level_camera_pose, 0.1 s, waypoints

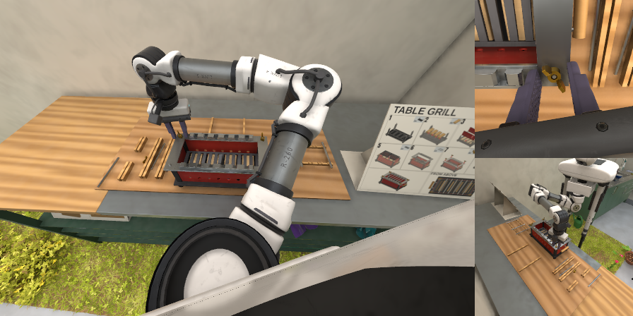R -201 390 401, 0 100 0, -99 0 -17, 30. Base. Head -16 53. Camera 535, 0 80 60, 100 0 0
R450597350500600500401500483030 B500500500 E500500

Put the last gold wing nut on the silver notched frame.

R450594350500600500401500483030 E505497
